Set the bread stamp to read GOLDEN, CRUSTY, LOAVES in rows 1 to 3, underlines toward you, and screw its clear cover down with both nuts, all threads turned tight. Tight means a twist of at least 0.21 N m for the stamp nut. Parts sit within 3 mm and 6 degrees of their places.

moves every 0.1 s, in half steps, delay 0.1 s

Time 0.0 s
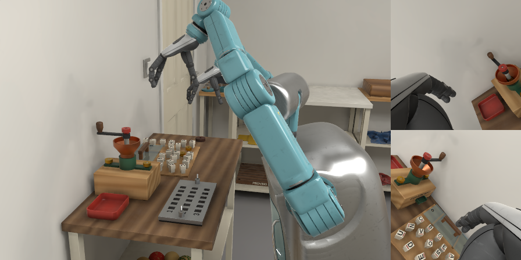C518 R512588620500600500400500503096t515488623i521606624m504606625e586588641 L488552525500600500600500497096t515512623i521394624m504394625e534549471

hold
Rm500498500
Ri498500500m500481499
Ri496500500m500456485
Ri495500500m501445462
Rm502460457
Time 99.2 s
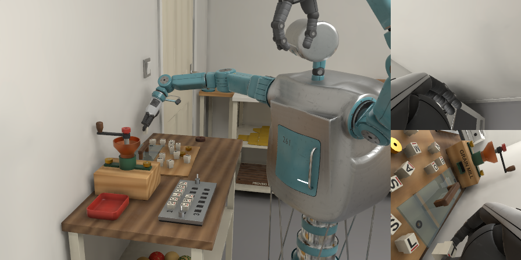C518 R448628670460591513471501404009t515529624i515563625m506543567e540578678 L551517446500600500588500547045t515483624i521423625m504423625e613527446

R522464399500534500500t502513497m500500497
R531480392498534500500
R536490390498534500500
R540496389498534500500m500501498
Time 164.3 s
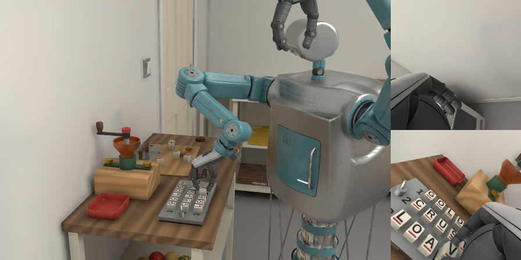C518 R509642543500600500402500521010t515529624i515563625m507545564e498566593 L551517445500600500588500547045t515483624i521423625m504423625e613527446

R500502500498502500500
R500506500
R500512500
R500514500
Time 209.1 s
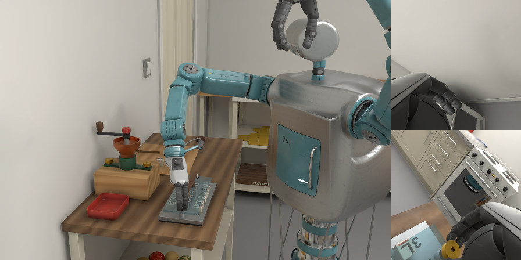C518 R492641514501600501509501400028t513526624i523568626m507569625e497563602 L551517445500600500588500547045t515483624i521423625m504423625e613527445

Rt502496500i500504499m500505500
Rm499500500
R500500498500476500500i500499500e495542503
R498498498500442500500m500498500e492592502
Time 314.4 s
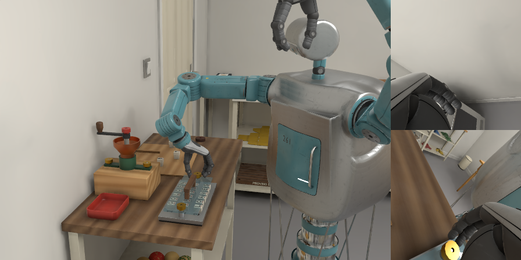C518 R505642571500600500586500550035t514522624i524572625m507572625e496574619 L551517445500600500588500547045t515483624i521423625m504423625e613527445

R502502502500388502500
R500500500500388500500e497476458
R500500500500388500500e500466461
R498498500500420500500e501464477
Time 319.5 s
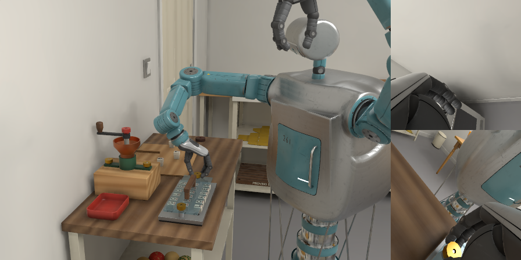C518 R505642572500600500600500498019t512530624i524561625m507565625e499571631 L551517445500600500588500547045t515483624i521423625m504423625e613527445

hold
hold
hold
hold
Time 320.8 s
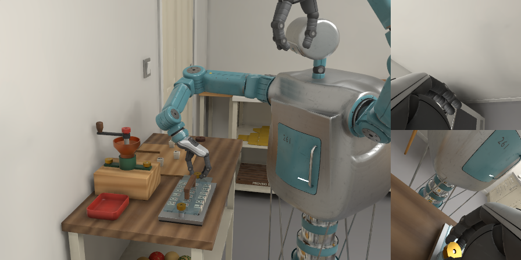C518 R505642572500600500593500464016t519532624i524560625m505564625e502571640 L551517446500600500588500547045t515483624i521423625m504423625e613527445

Rt503526490i498489496
hold
Rt500513496i499495498m500492497
Rt500499500i499500500m500499500
Ri500501500m500501500
Rt500499500i500501500m500502500
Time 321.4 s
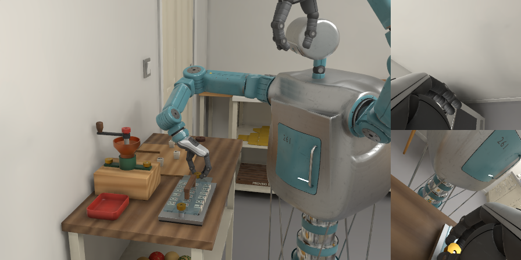C518 R505642572500600500593500464018t521530624i524561625m505565626e502571640 L551517446500600500588500547045t515483624i521423625m504423625e613527445

R498500498500500500500t500499500i500502500m500502500
Rt500498500i500502500m500503500
Rt497492500i500509500m500507500
R500500500t495492500i500510500m501505500
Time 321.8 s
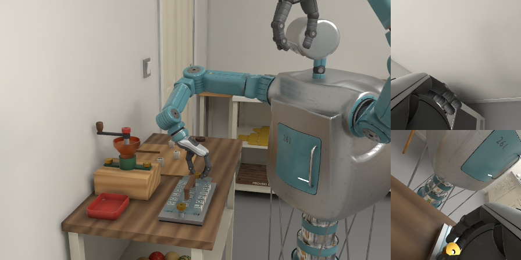C518 R505642572500600500593500464023t521528624i524564625m505568625e502571640 L551517445500600500588500547045t515483624i521423625m504423625e613527445

Ri500507500
Rt497498500i500502500m501501500
hold
Rt499500500
Rt499500500
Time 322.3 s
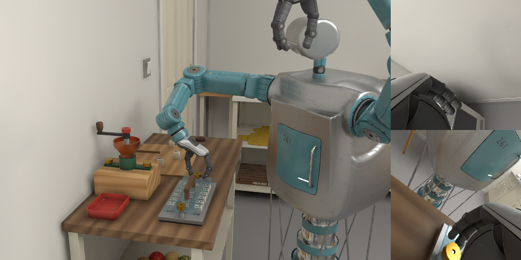C518 R505642572500600500593500464037t515521624i524572625m506572626e502571640 L551517445500600500588500547045t515483624i521423625m504423625e613527445

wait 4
R500502500
hold
hold
hold
R500500500500454500500
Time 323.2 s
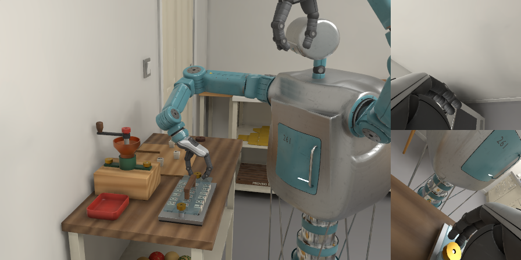C518 R505642572500600500593500464037t515521624i524572625m506572626e502571640 L551517445500600500588500547045t515483624i521423625m504423625e613527445

R500498500500416500500e473498428
R497498496500434500500
R496498499502474500500
R498500502
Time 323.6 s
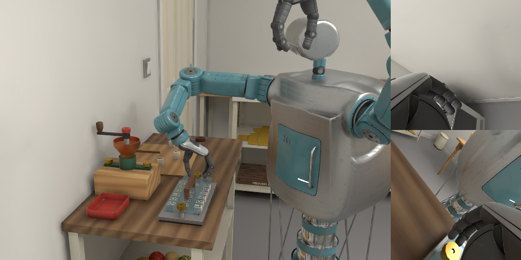C518 R504642571500600500600500504037t515521624i524572625m506572626e499571630 L551517445500600500588500547045t515483624i521423625m504423625e613527445

R500500502500500500500
hold
R500500498t500504500i500496500m500495499
Rm500495499
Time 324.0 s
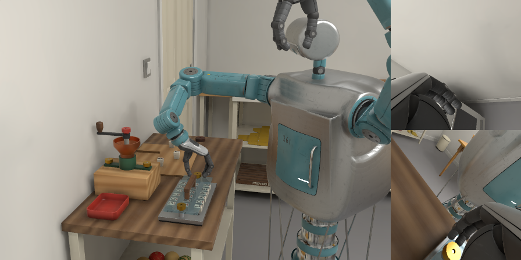C518 R505642571500600500600500504032t515523624i524570625m506570625e499571630 L551517445500600500588500547045t515483624i521423625m504423625e613527445

Rt500504500i500496500m500495500
Rt500504500i500496500m500496500
Ri500496500m500496500
Rt500503500i500496500m500501500
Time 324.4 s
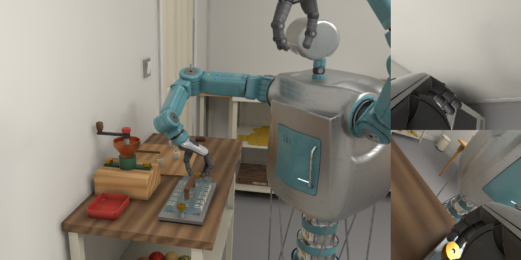C518 R505642571500600500600500504024t516527624i524565625m506566625e499571630 L551517445500600500588500547045t515483624i521423625m504423625e613527445

Rt499503500i500496500
Rt499504500i500496500
Rt499500500i499500500m500499500
Rt501509498i499496499m500494499
Rt502518494i498492497m500490497
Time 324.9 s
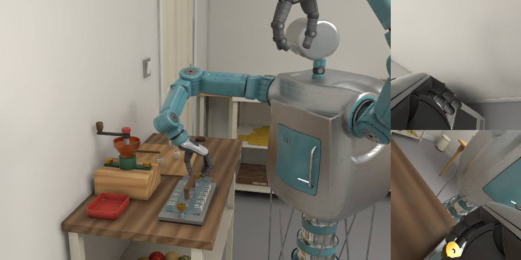C518 R505642572500600500600500504022t515529624i524563625m506567625e499571630 L551517445500600500588500547045t515483624i521423625m504423625e613527445

Rt503525491i498488496m500488495
Rt502519494i499491497m500491496
Rt502521493i499490497m499490496
Rt503523491i498489496m499488495
Rt503522492i498490497m499489496
R502500500500510500500t502519493i498492497m500490496
R502500500500526500500t503522492i498490497m500489496
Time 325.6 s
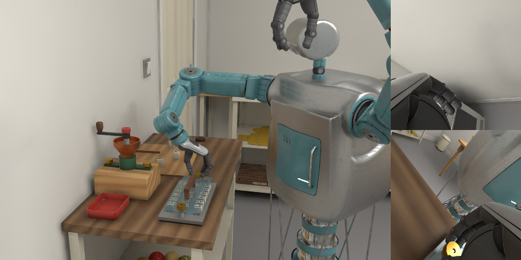C518 R504642572500600500600500502019t515531624i524562625m506566625e499571630 L551517445500600500588500547045t515483624i521423625m504423625e613527445

R502500500500528500500t503525490i498489496m499488495
R500500500500516500500t505526490i498488496m499487495
R500500498500506500500i498489496
Rt507526490m500486494
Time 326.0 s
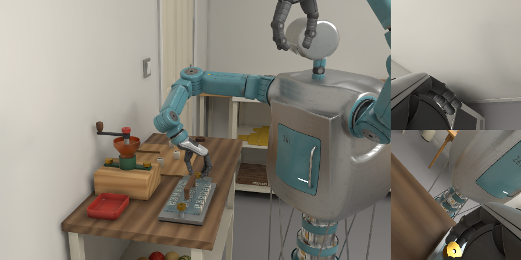C518 R505642572500600500599500489018t513531624i524561625m506566625e500571633 L551517446500600500588500547045t515483624i521423625m504423625e613527445

hold
R502500498500504500500
R502500498500518500500
R502500498500534500500e509494525
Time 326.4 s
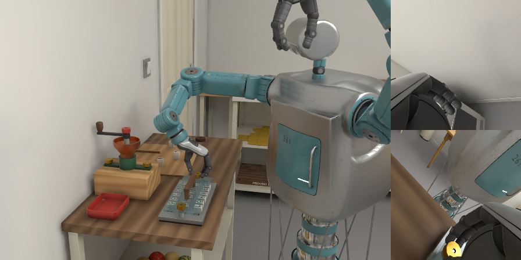C518 R505642572500600501599500484018t513531624i525561625m507566625e500571635 L551517445500600500588500547045t515483624i521423625m504423625e613527445

R502500498500544500500
R501500496498544500500t510526490
R501498496498528500500
Rt514527489
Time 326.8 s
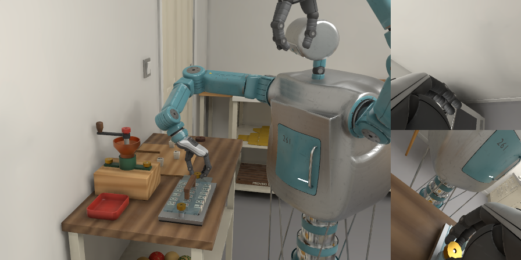C518 R505642572500600500592500460017t509531623i525560624m507566625e503571641 L551517446500600500588500547045t515483624i521423625m504423625e613527445

R501498494500504500500
hold
R498498492t507525490
Rt500512496i499496498m499492497
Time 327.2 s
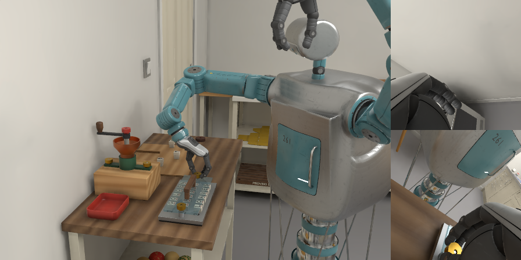C518 R505642572500600501591500458014t520533623i524558624m507566625e503571641 L551517446500600500588500547045t515483624i521423625m504423625e613527445

Rt497499500i501500500m500500501
Rt497498500i500501500m500501500
Rt497498500i500502500m500502500
Rt497498500i499503500m500502499
Rt498498500i499502500m500503500
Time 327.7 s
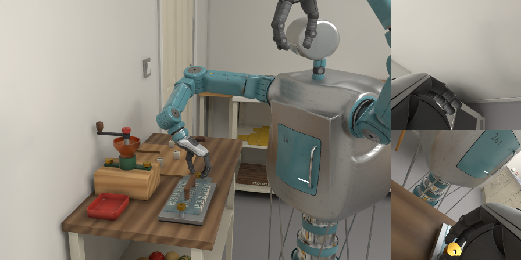C518 R505642572500600500591500458021t518529624i526562624m507568625e503571641 L551517446500600500588500547045t515483624i521423625m504423625e613527445

Rt498493500i500509500m500506500
Rt498492500i500510500m500504500
Ri499509501m500501501
Rt499498501i499503501
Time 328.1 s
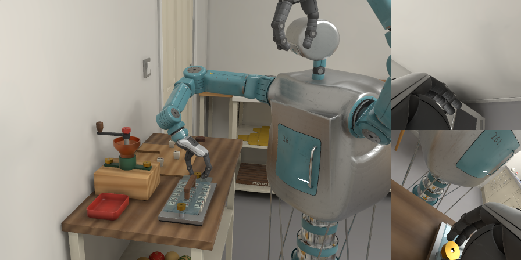C518 R505642571500600500591500458037t516521624i525572625m507573625e503571641 L551517445500600500588500547045t515483624i521423625m504423625e613527445

Rm500499500
hold
hold
R500494500
R500486500
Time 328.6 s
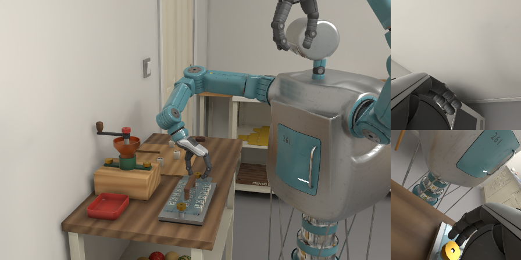C518 R505642571500600500591500458036t515521625i524573625m507572625e503571641 L551517445500600500588500547045t515483624i521423625m504423625e613527445

R500472500
R500460502t500498500i500502500m500503500
R500446500t500492500i500508500m500508500
R502438502t500487500i500513500m500513500e508472511
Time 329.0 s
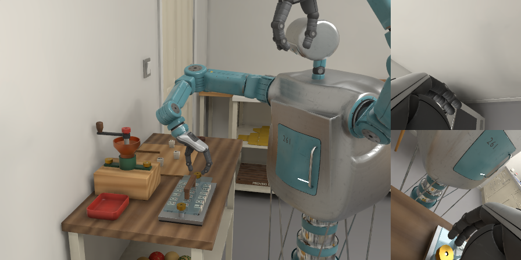C518 R505633571500600500591500458042t515519625i524575625m507575625e504568642 L551517445500600500588500547045t515483624i521423625m504423625e613527445

R516438509t500485500i500514500m500514500
R532442518
R540444524
R540442524
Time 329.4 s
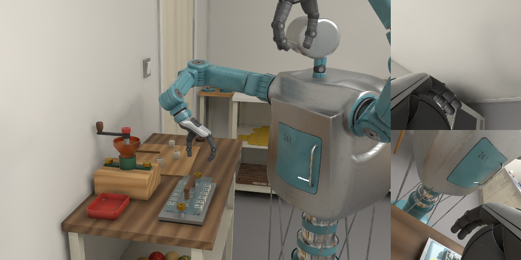C518 R509622574500600500591500458069t515505625i524589626m507588625e507564648 L551517445500600500588500547045t515483624i521423625m504423625e613527445

R542444524
R539448521
R525466513
hold
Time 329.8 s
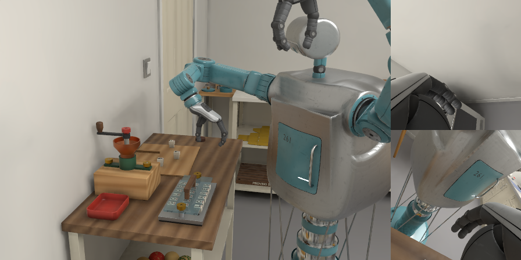C518 R518610579500600500591500458071t515504625i524589626m507589625e511562654 L551517445500600500588500547045t515483624i521423625m504423625e613527445

hold
hold
hold
hold
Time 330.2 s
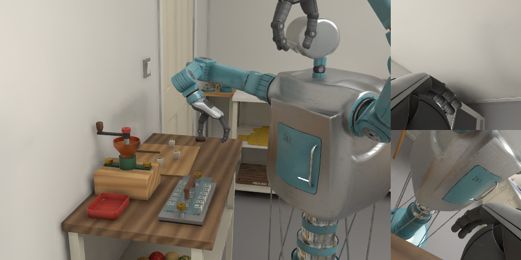C518 R518610579500600500591500458071t515504625i524589626m507589625e511562654 L551517445500600500588500547045t515483624i521423625m504423625e613527445

hold
hold
hold
hold
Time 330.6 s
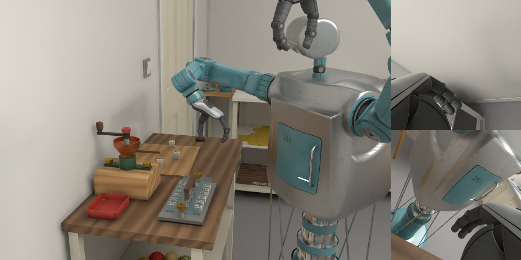C518 R518610579500600500591500458071t515504625i524589626m507589625e511562654 L551517445500600500588500547045t515483624i521423625m504423625e613527445

hold
hold
hold
hold
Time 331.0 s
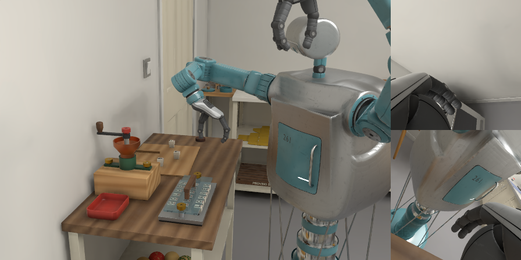C518 R518610579500600500591500458071t515504625i524589626m507589625e511562654 L551517445500600500588500547045t515483624i521423625m504423625e613527445

done
